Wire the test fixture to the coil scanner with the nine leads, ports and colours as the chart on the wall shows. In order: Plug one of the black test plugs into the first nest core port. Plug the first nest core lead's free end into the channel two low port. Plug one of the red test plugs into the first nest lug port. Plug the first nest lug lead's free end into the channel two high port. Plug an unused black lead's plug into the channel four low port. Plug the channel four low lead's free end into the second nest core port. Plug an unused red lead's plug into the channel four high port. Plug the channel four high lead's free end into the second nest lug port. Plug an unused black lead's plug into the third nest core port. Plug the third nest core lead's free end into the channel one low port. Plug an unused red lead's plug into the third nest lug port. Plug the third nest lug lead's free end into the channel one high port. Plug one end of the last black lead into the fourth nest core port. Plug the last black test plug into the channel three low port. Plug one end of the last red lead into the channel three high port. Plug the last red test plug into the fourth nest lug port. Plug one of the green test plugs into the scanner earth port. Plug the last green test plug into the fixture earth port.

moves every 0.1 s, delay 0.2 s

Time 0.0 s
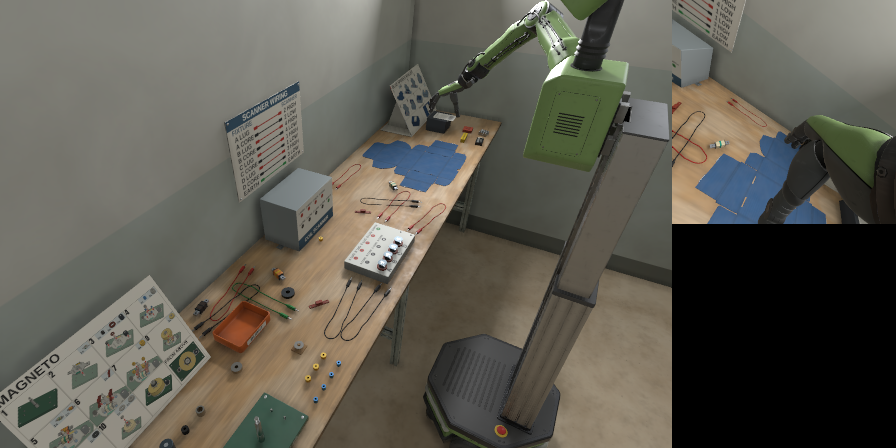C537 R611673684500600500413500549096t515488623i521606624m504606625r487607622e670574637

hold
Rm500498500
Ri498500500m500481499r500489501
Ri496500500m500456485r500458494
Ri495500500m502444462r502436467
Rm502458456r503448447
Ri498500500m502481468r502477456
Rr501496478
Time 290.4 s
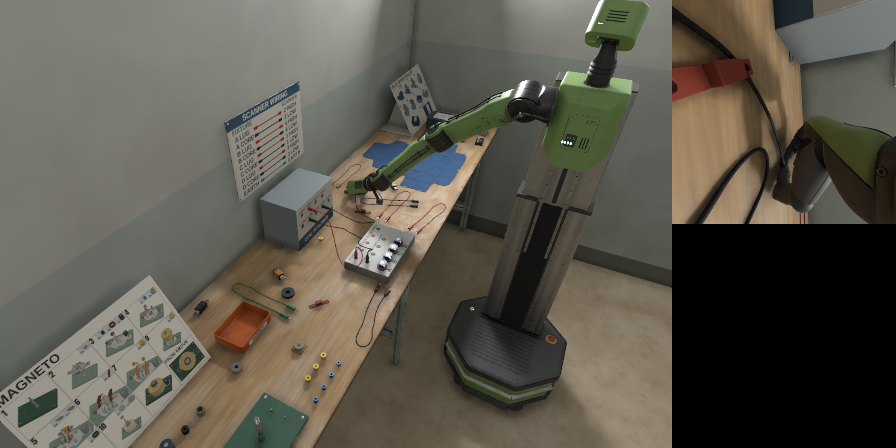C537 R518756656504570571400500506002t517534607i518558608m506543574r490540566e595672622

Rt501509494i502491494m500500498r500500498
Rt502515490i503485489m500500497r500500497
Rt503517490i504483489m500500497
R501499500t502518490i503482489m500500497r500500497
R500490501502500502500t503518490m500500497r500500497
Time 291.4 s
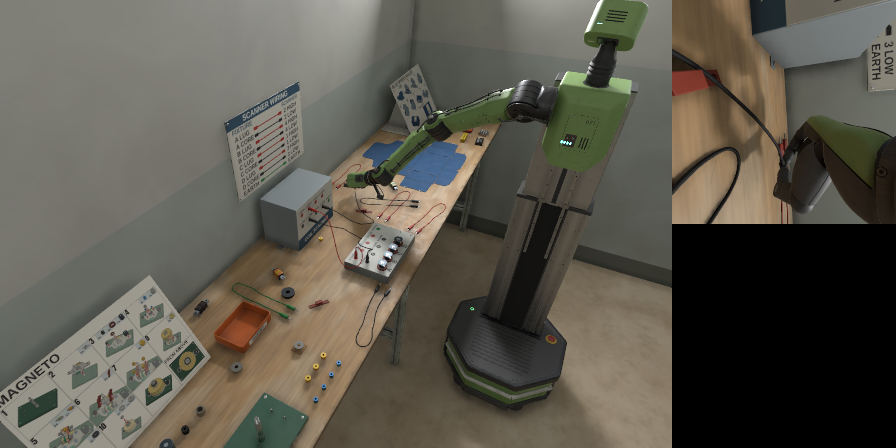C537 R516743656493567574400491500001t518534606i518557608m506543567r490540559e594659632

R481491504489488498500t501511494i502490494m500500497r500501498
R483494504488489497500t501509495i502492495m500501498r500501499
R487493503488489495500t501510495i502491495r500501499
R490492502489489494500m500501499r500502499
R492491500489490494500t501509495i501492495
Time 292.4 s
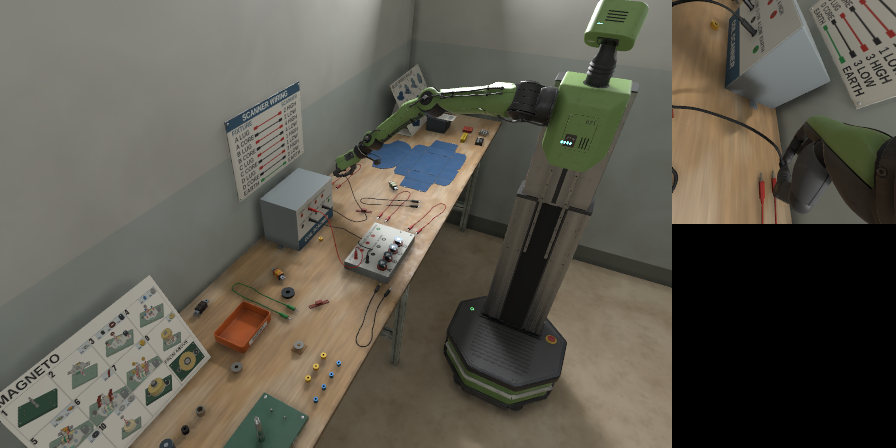C537 R504733655486593534407499463001t518534606i518557608m506545562r490543556e586642633

R508481491488493489500
R510480489488494488500i502491495
R512478487487494488500t501512494i502489494
R514477485487494487500t502513492i503487492
R515475482487494487500t502515491i503486491
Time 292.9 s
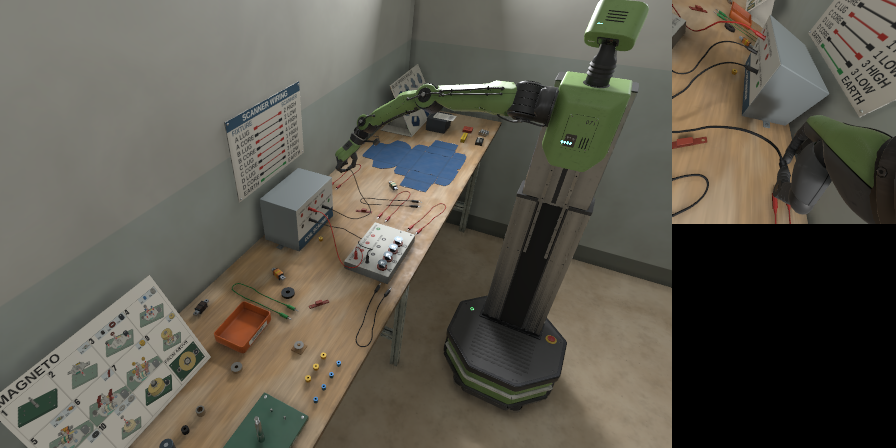C537 R509722649504599511413509451001t518534606i518557608m506545562r490543556e583637631

R516473480487494486500t502517490i503484489
R516472477488493486500t502519489i504483488
R515470474488493486500
R514469471489493485500t502520488i503482487
R513468467489493485500
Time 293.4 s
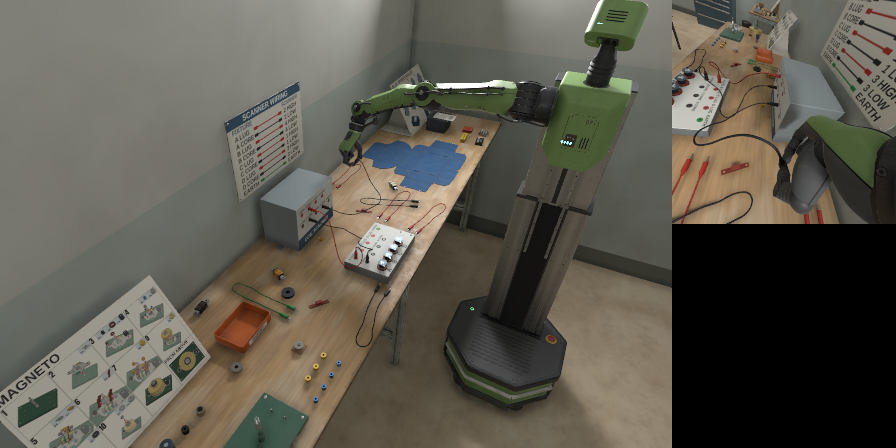C537 R518708638529595491423517438001t518534606i519557608m506545562r490543556e580634628

R512468462489492485500
R510468458490492485500
R508470455491492486500
R506474452491493487500
R505478450491494489500
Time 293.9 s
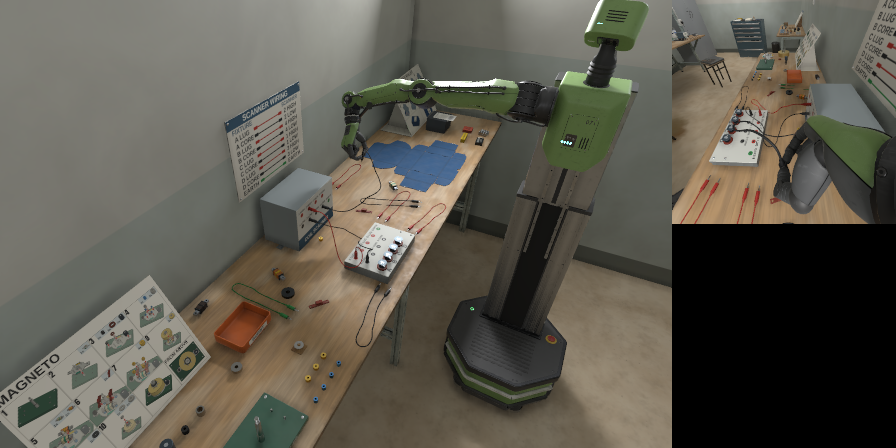C537 R524690617556581481439524424001t517535607i519557608m506545562r490543556e574629620

R504482448491494491500
R504487447491494493500
R504491446491496495500
R504496445491497497500
R504501445492499499500
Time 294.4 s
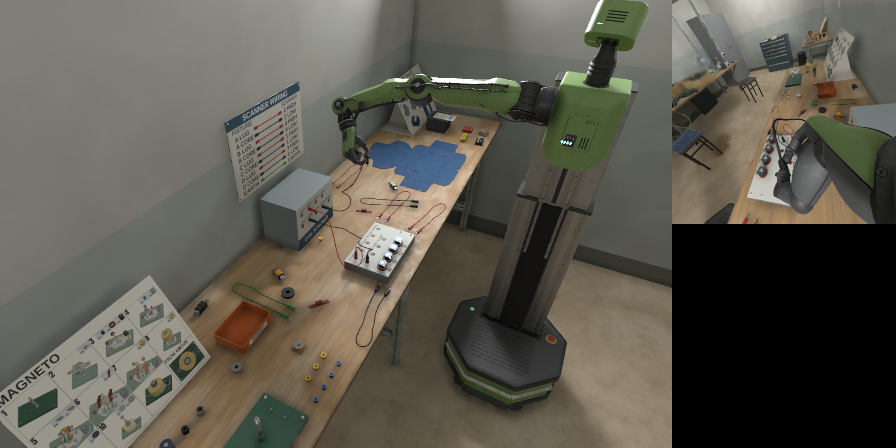C537 R527681588570567476452520415001t517535607i519557608m506545562r490543556e570623613

R504508447493501502500
R504513448494504504500
R503517450495507505500
R503519453496509506500
R503522459496511506500
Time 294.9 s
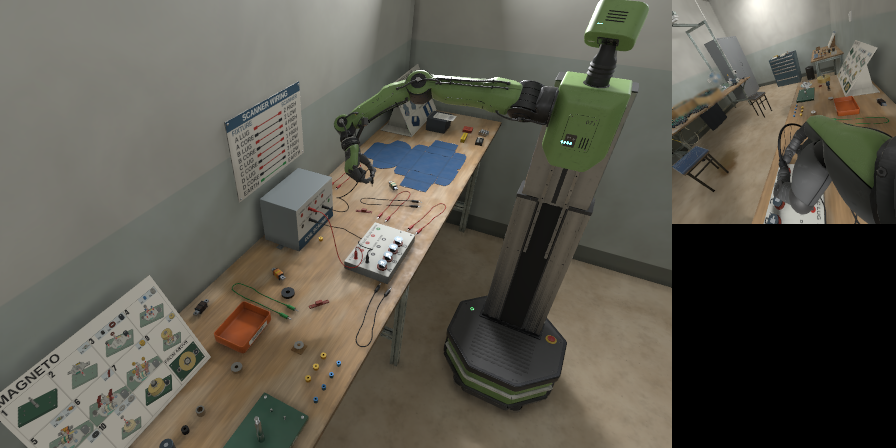C537 R530685559568565467450509414001t517535607i519557608m506545562r490543556e570621612

R503525466497513506500
R502531477498516505500
R500536487499518504500
R500537495500520502500
R500536499500520501500
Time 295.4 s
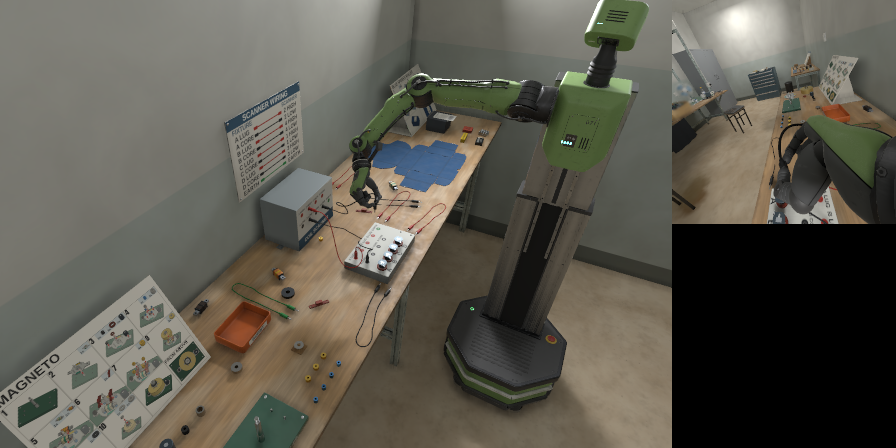C537 R531700542552569449430500429001t517535607i519557608m506545562r490543556e573628617

R501531501500518501500
R501525501500515501500
R501519501500512500500t503518489i503483489
R501514500501509500500t503514492i502487492m500501500
R501508500501505500500t502510495i501491495m500501499r500500499
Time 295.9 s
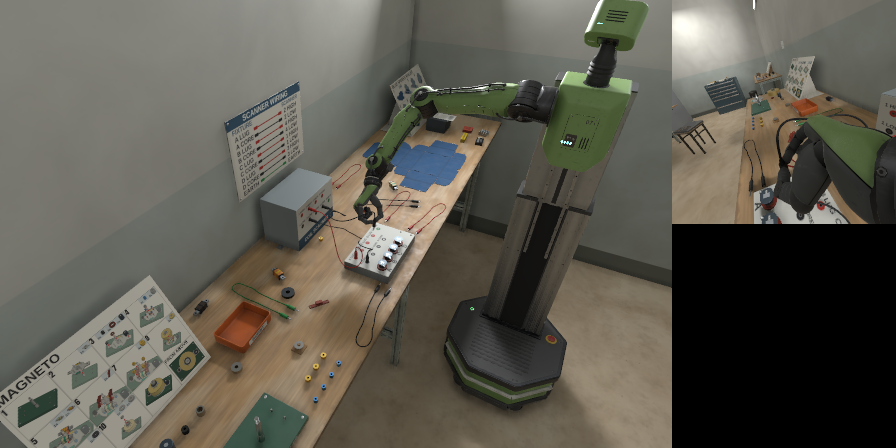C537 R531715542534569436412500453001t517535606i519557608m506545562r490543556e579640624

Rm500501500
hold
Rr500500501
hold
hold
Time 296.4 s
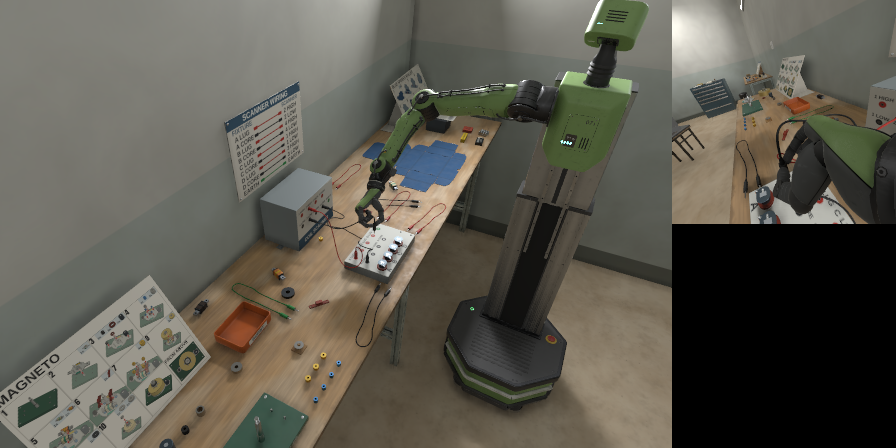C537 R531717542531569435410500457002t518534607i518557608m506546562r490543555e580642625

hold
hold
R500502500
R500508500e500509500
R500516500e501517500
R500523500e502524501
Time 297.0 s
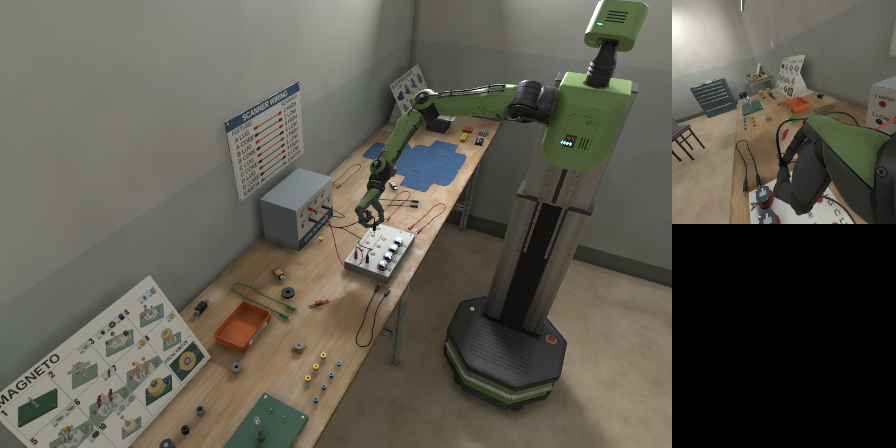C537 R531718542531569435410500457002t518534607i518557608m506546562r490543556e580643625

R499527499e503528502
R499527499e503527502
R499524499e501524501
R499521498e499520499
R499515498e497515498
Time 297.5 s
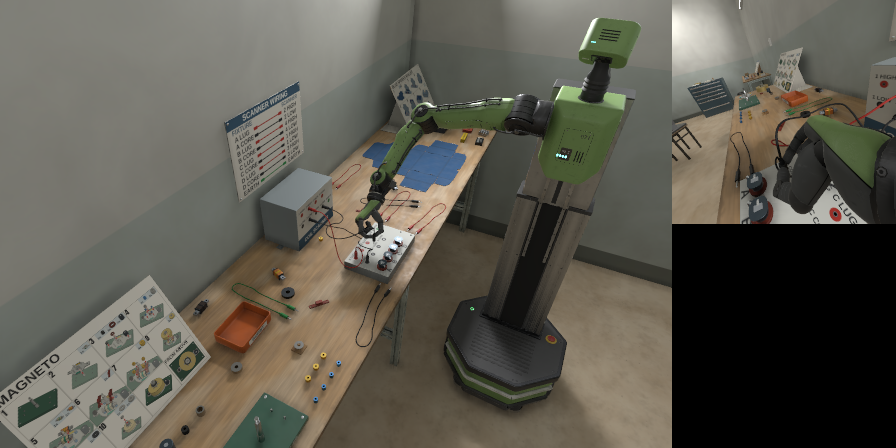C537 R531732542530569434409499458002t518534607i518557608m506546562r490543556e581657625

hold
hold
hold
hold
hold
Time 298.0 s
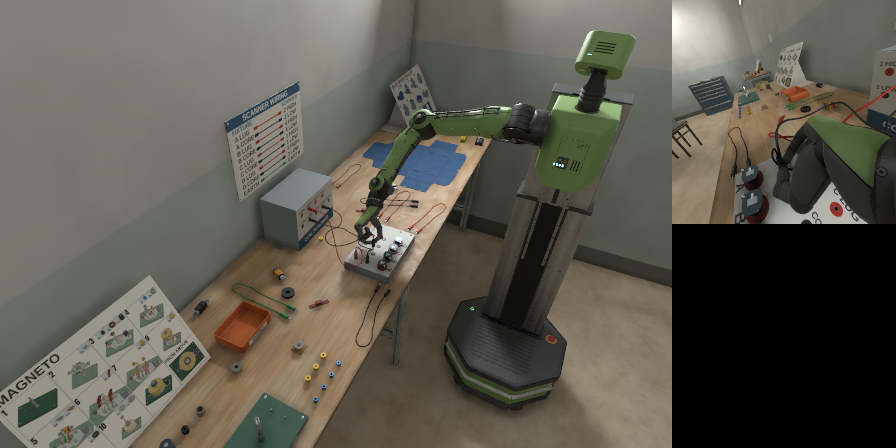C537 R531735542531569435410500457002t518534607i518557608m506546562r490543556e580660625

hold
hold
hold
R500502501499502500500
R500505501498503500500
R501506501498503500500
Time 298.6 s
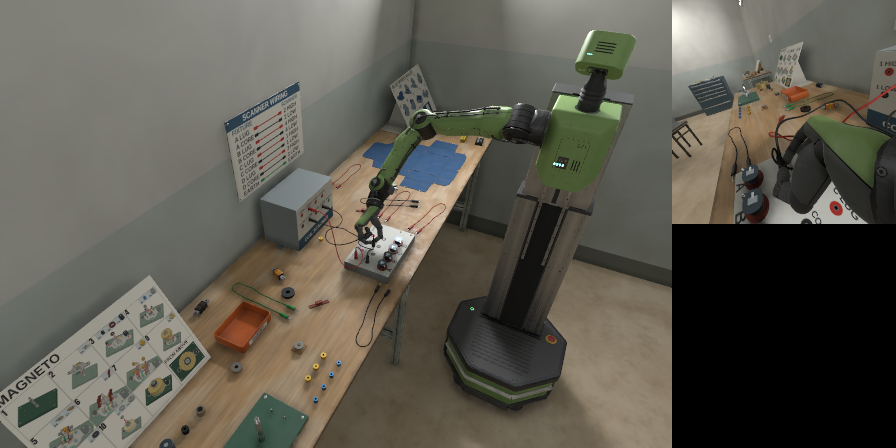C537 R531736542531569435410500457002t518534607i518557608m506546562r490543556e580661625

R501506500498503501500
R501506500498503501500
R501505500499504500500
R500505500500504500500
R500504500500503500500
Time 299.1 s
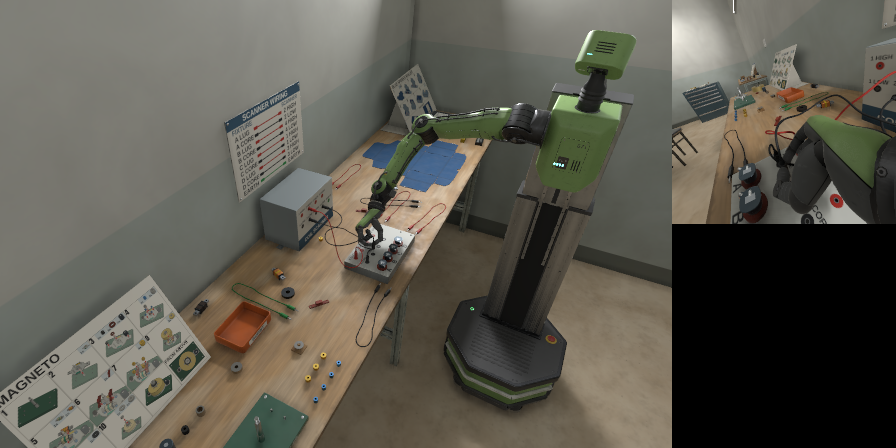C537 R531739542527567431407498463002t518534607i518557608m506546562r490543556e583667627

R500504500499502500500
R500503500
R500503500500501499500
R500503500500502499500
hold
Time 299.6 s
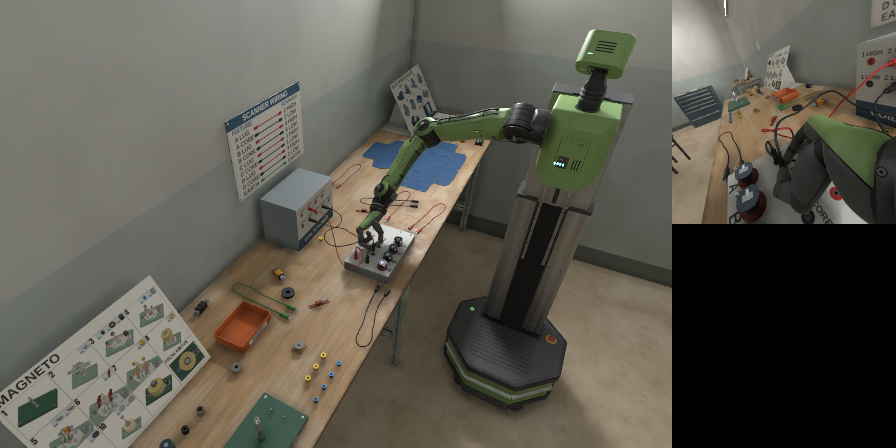C537 R531741542523566429406498467002t518534607i518557608m506546562r490543556e585670627

hold
R501500500
hold
R501501500499501500500
hold
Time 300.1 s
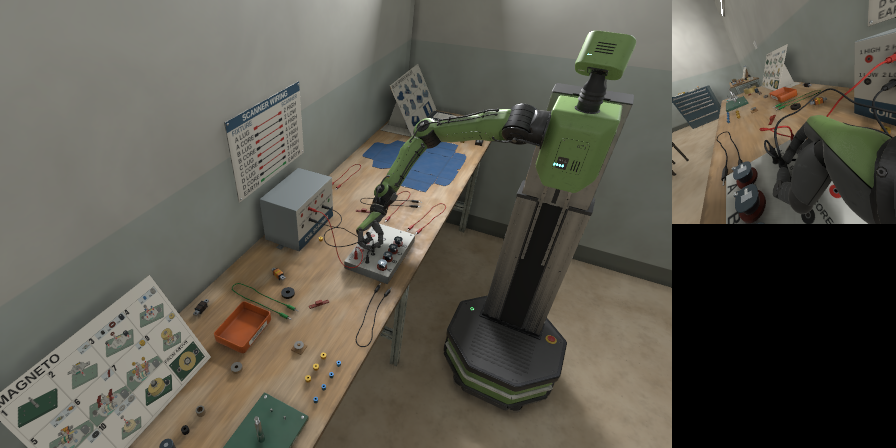C537 R531742542523566429405499468002t518534607i518557608m506546562r490543556e585670627

R501500500500500500500t501511494i502490494m500499500
Rt501510495i502490495
hold
hold
hold
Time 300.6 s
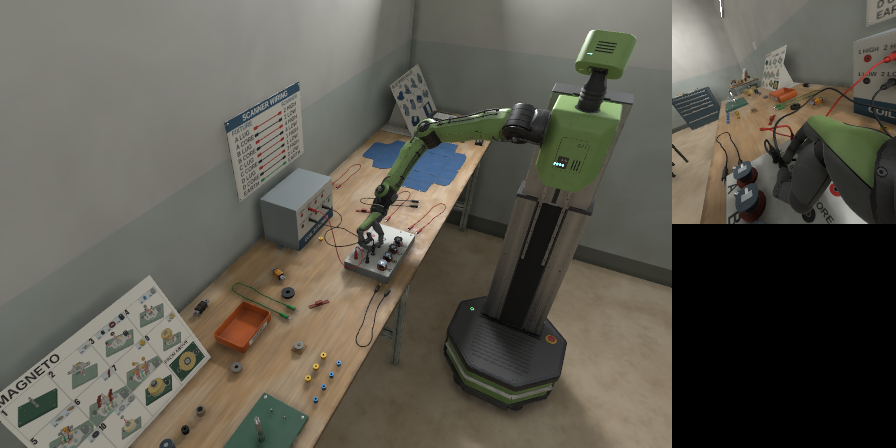C537 R531742542522566428405499469002t518534607i518556608m506545562r490543556e586671627

hold
R501501500
hold
Rt501511494i502489494
Rt501513493i502488493
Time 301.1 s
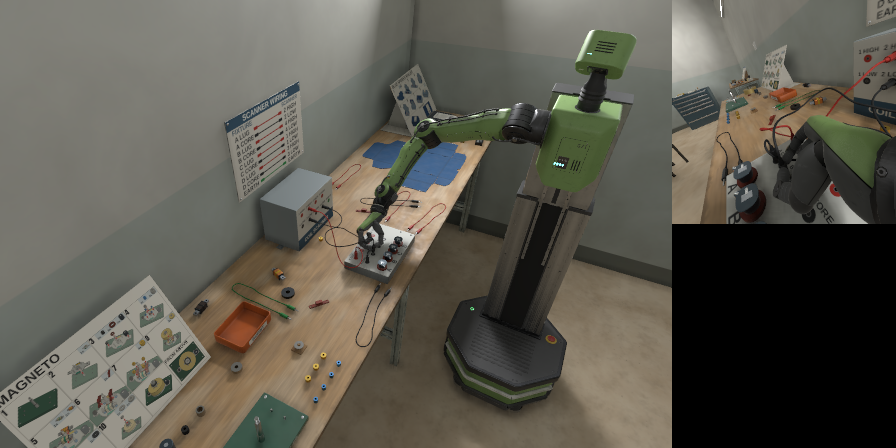C537 R531742542522566428405498469001t518534607i519556608m506545562r490543556e586671627

Rt502515491i503486491
Rt502514493i502487492
Rt501511495i499490494
Rt502510495i501490494
Rt502513493i502489493
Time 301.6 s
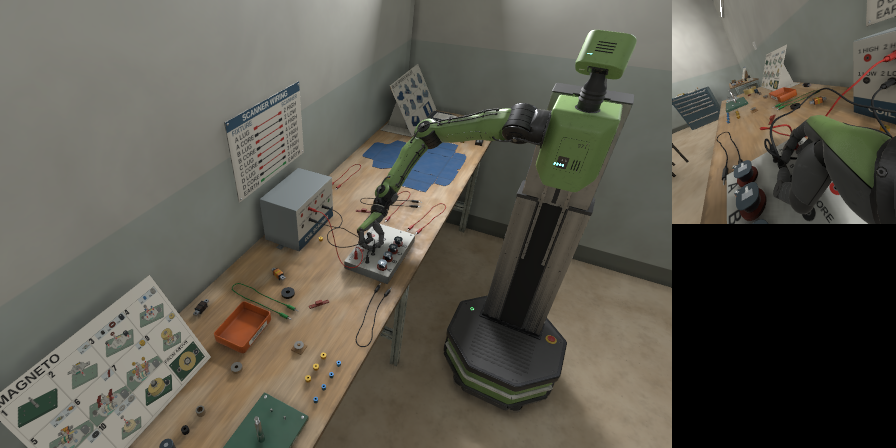C537 R531742542522566428405498469001t517534607i518556609m506545562r490543556e586671627

Rt501511494i500490494
Rt501513493i501489493
hold
Rt501511495i499490494
Rt501512494i499489493
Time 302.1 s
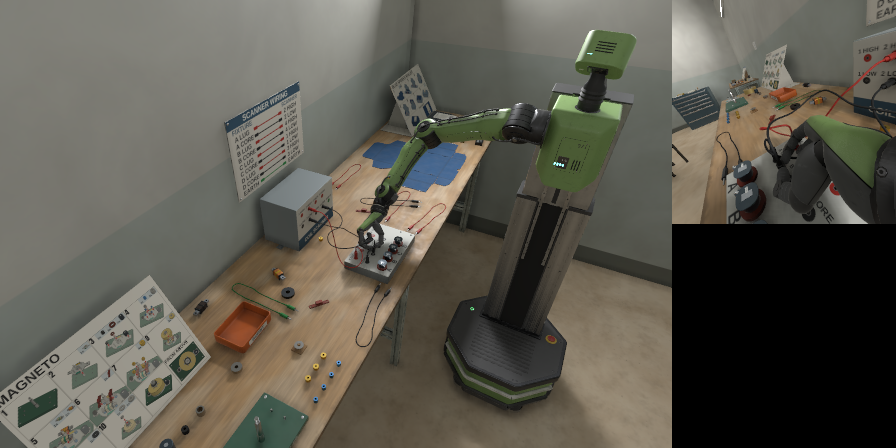C537 R531742542522566428405499469001t518535607i522556609m506545562r490543556e586671627

Rt501510495i500490494
Rt502513493i503488493
Rt502515492i503487492
R500501500t502517490i503485490
R500502500500501500500t503519489i504483489
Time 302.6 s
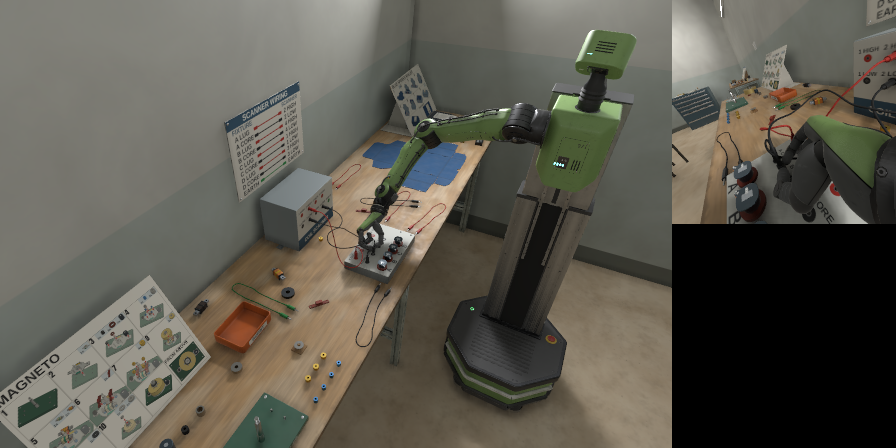C537 R531742542522566428405498469001t517534607i518556609m506545562r490543556e586671627

Rt503521487i504482487
Rt503521486i504481486
hold
hold
R500503499499501500500
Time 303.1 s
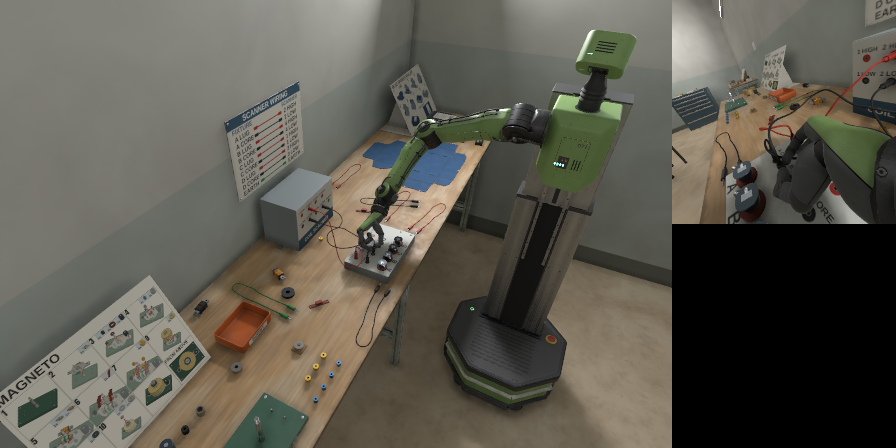C537 R531742542522566428405498470001t518534607i519556608m506545562r490543556e586671627

R500505499499502500500
R501505500499503499500
R500505499
R501505499500502500500
R501506500
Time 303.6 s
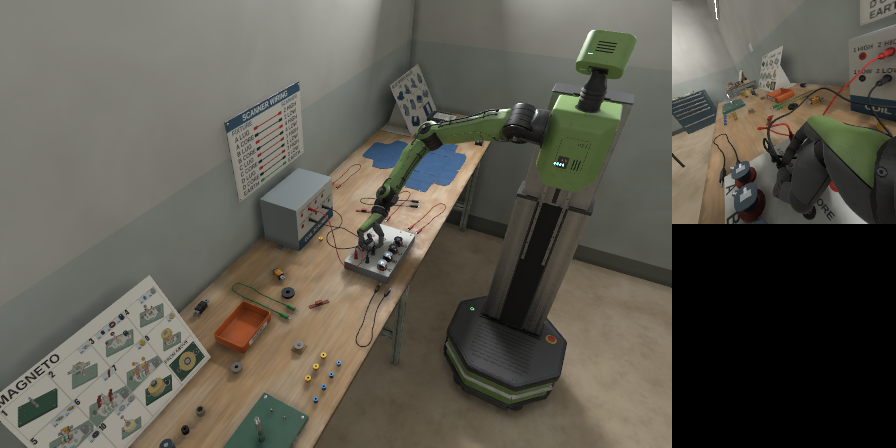C537 R531743542520564426404499473001t518534607i519556608m506545562r490543556e587674627

R502506500
R502507499500501499500
R502507498500502499500
R502507497499502499500
R501506497499502500500
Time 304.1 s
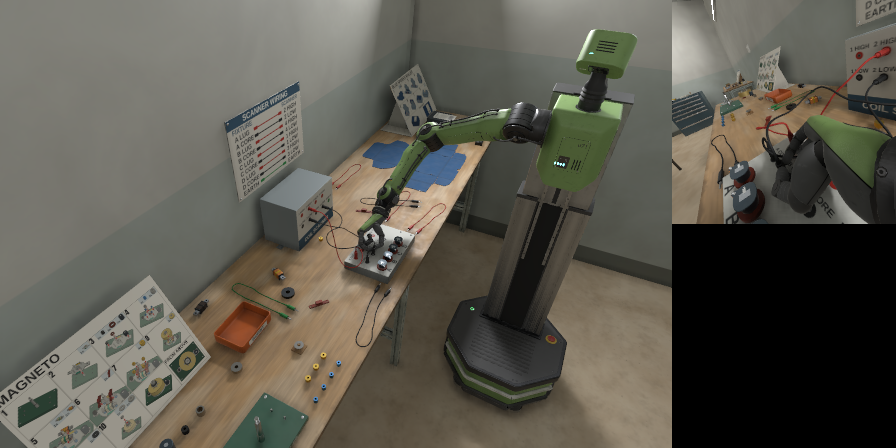C537 R531744542518564426403498475001t520534607i519556608m506545562r490543556e588675627

R500506497
R500505498501501500500
R500505499i504482489
R501506499501500500500
R502506500
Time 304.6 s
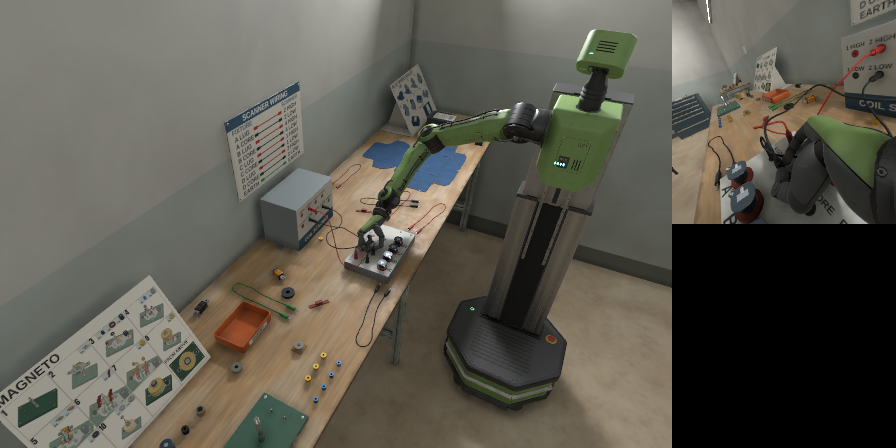C537 R531745542517564425403498477001t519534607i519555607m506545562r490543556e589676627

R502506499
R503506497500501500500
R502506497
R502505497500501500500
hold
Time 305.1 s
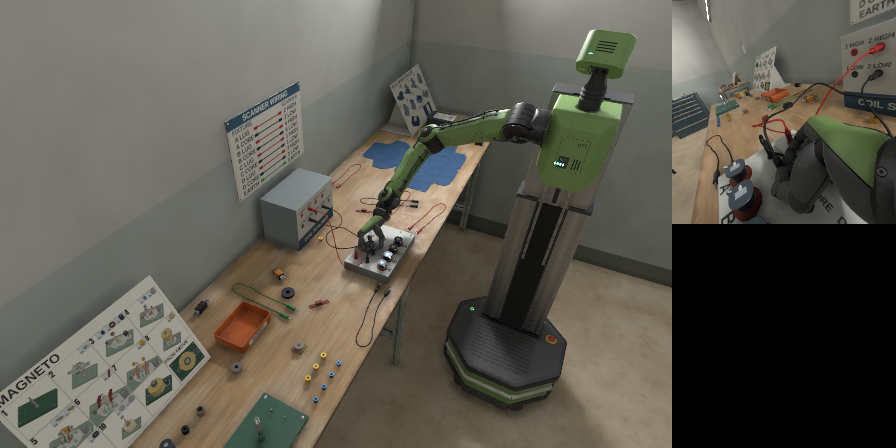C537 R531746542516564425403498478001t520534606i519555608m506545562r490543556e589677627

hold
R501503498t500519489i504484489m500500501
R500502498t499510496i502493495m500499505r500500503
R500501498t498500500i500505499m500501508r500496506
R500500498500499500500t498495502i499509500m500499510r500497509
R501496497500496500500t498494502i498510500r500498509
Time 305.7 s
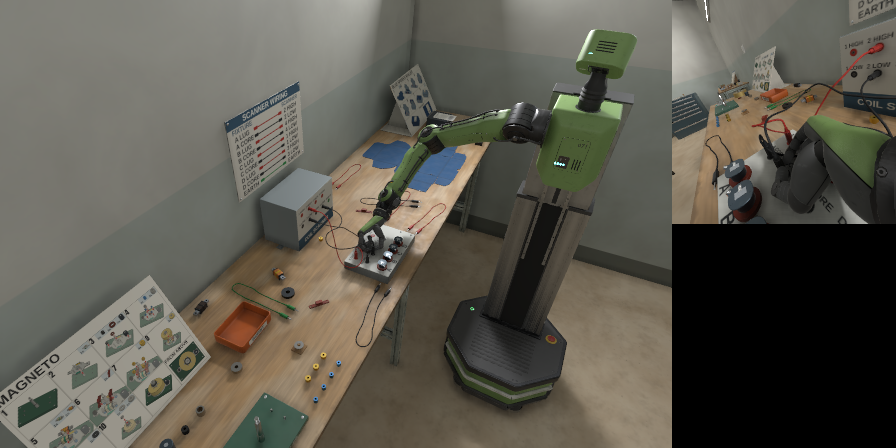C537 R531746542516564425402498478001t519534606i519556608m506544565r490543557e589677627

R502492496499495500500t499493502m500499504r500500507
R502493497499496500500t499498499i499502500
Rt500500498r500501500
Ri500499500r500500499
hold
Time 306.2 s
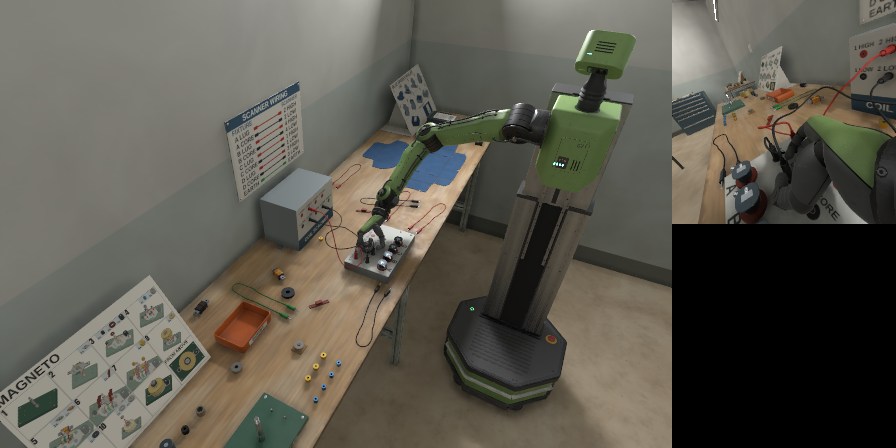C537 R531743541520564426404498472012t517528608i517566608m506544574r490540568e588674627

Rt500501500
hold
Rt500505500i500495500
hold
hold
Ri500495500
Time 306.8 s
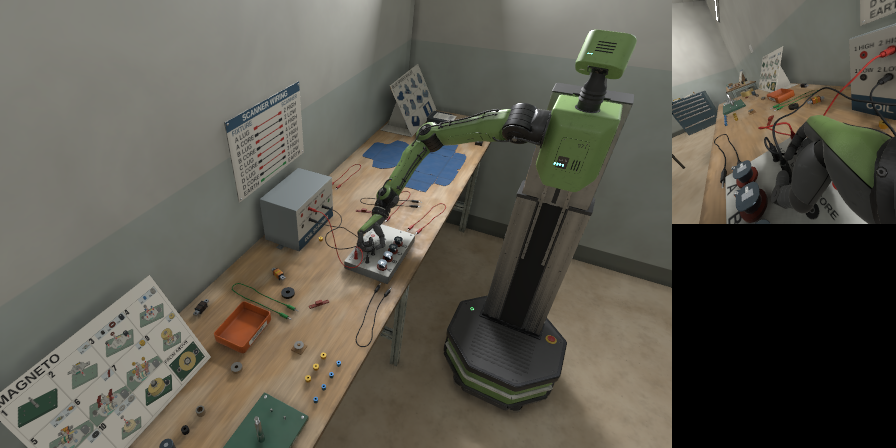C537 R531743541520564426404498472005t517532606i518562608m507544574r490540567e588674627

Rt500501500i500495500
Rt500497500
Rt501502499i501497499r500500499
Rt501510495i502490494m500500498r500500497
Rt502518491i503485490m500500497
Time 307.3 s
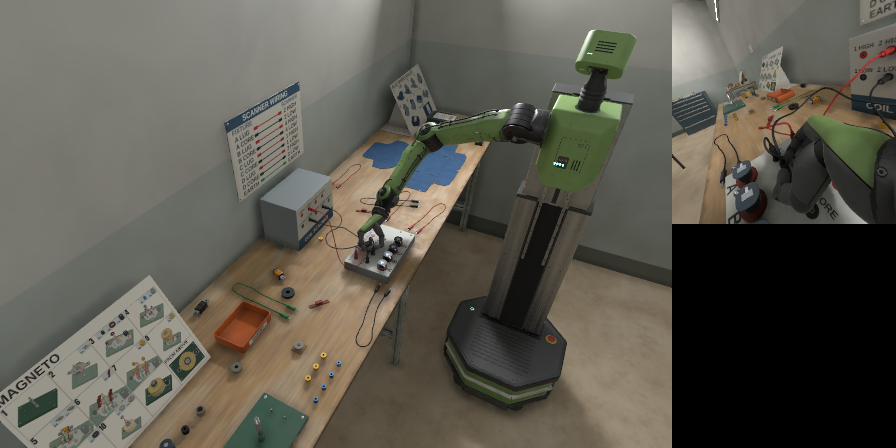C537 R531743541520564426404498472003t517532606i518557608m507544574r490540566e588674627

Rt502519489i504483488m500500497r500500497
Ri504482488m500500497r500500497
Rt502519489m500500497r500500497
Rm500500497r500500497
Rm500500497r500500497
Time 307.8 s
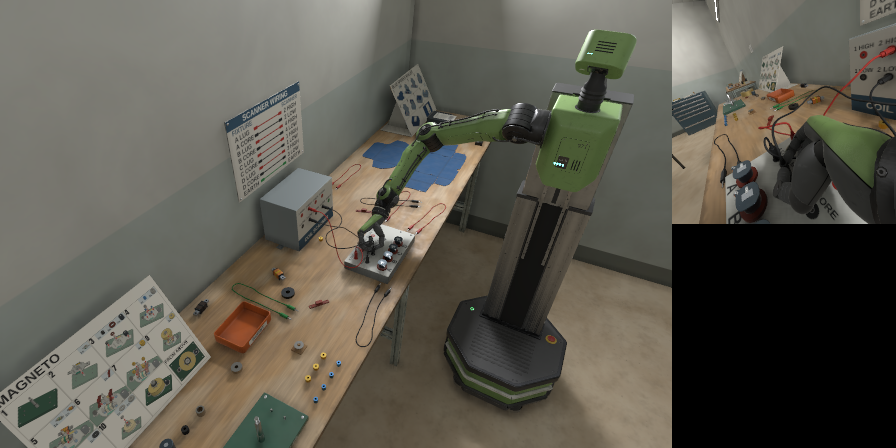C537 R531743541520564426404498472001t518534606i519557608m507544569r490540561e588674627

hold
Rt502520488i504481487m500500497r500501497
hold
hold
R501501500m500501498r500501499
R501502500500501500500
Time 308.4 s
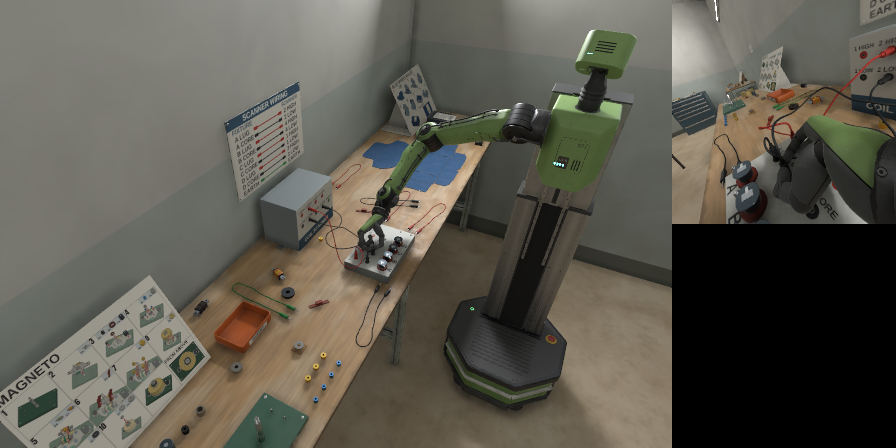C537 R531743541520564426404498472001t518535606i519557608m507544565r490541557e588674627

R501503500
R502504500500501499500r500502499
R501504499499501499500
R501504498499502499500
R500505498
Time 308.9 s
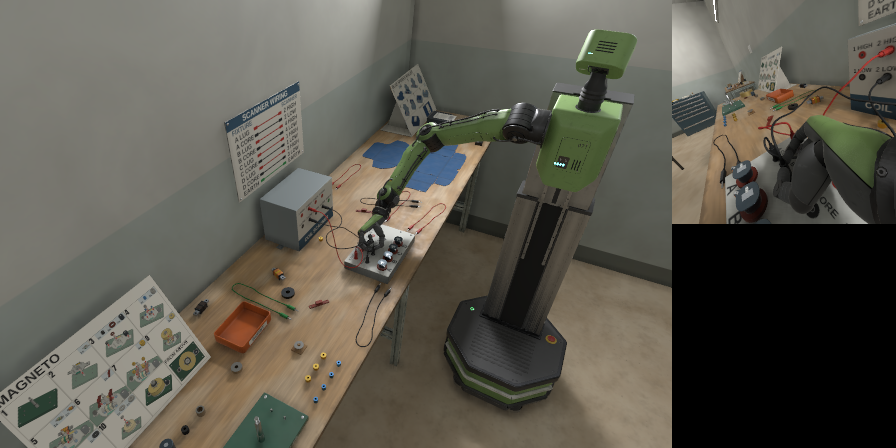C537 R532744541519564425404498474001t518535606i519557608m507545563r490543556e588675627

R499505499500502500500
R499505500
R499505502
R500505503
R501506503501500500500
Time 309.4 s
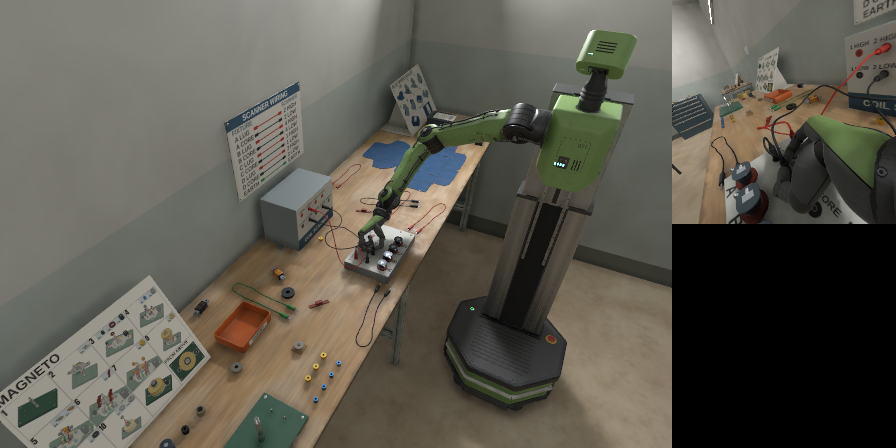C537 R531744541518563424403498476000t518535606i519556608m507545563r490544555e589677627

R501506502501501500500
R501505501500501499500
R501504501500502499500
R500505501
R500505501500501500500
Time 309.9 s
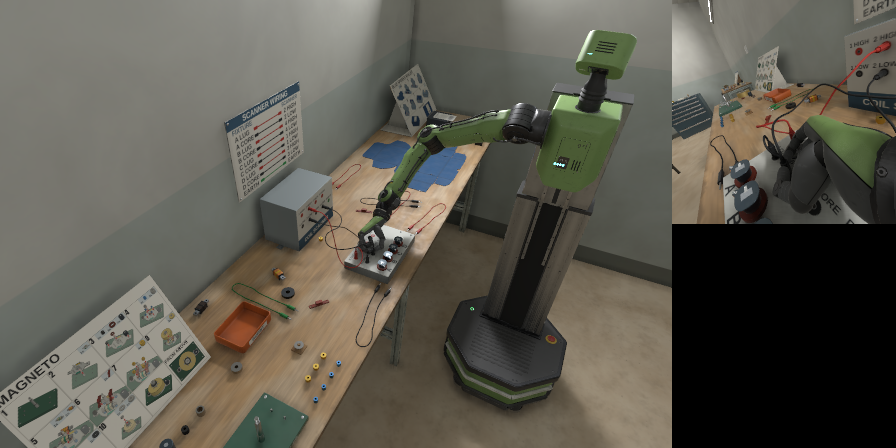C537 R531745541517563424403499476000t518535606i519556608m507545563r490544555e589677627

hold
hold
R500501501501499500500t502517490i503484489r500499501
R500498501502497501500t500508496i501493495m500499504r500498504
R500498501t500498501i499504499m500500506r500499507
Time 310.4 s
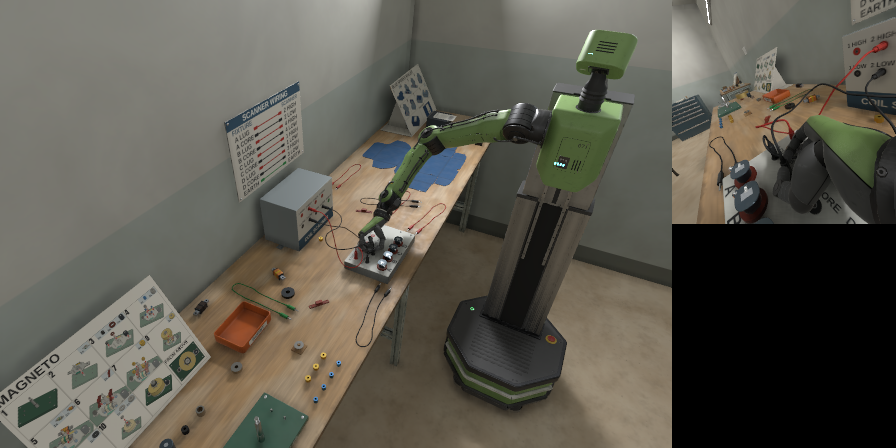C537 R531745541517563424403498477000t518535606i519556608m507545563r490544555e589677627

R500498501500499500500t500494501i499508500m500498508r500498509
Rt500493501i499509500m500500507
hold
Rt500498500i500502500m499501503
Rt500501500
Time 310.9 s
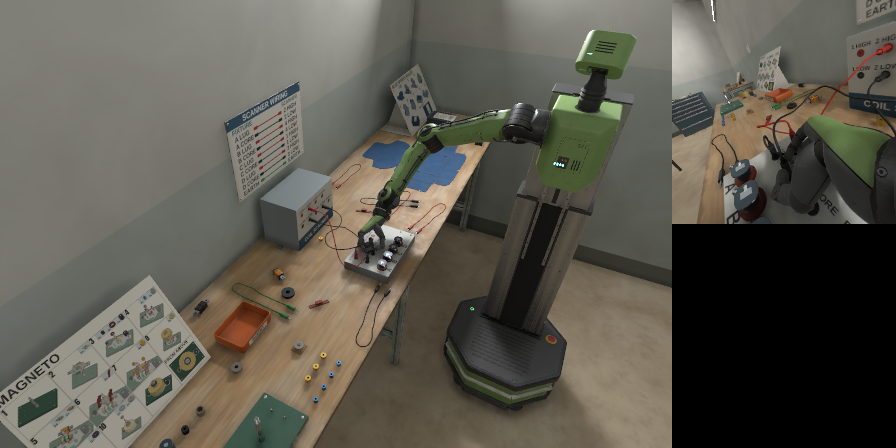C537 R531745541518564425403498474010t518529607i518564608m507543572r490541565e588676627

R501500500i500499500m500500501
R499497504500498499500t499499500i499501500
R496493510500495497500
R494488516499493495500
R493484520498491494500
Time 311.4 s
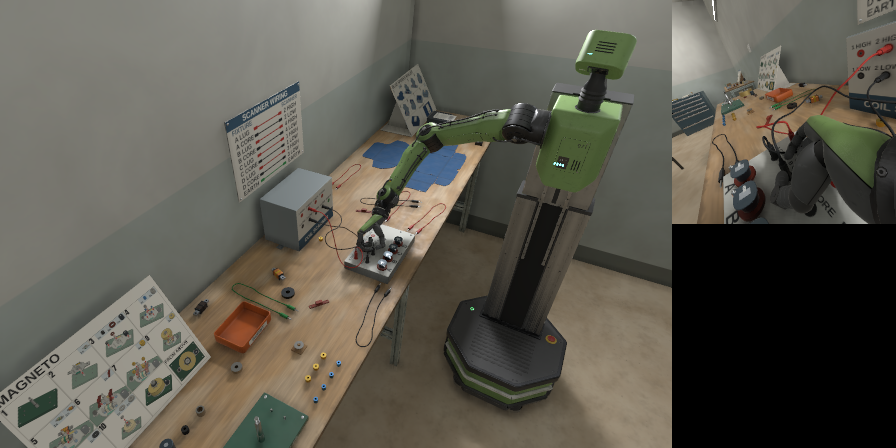C537 R531743543522564426404500471012t517528607i517566608m506544574r490540566e587673627

R493481522498490494500
R493480523497490494500
R494480525496490494500
R495481529496491495500
R495482534497492496500
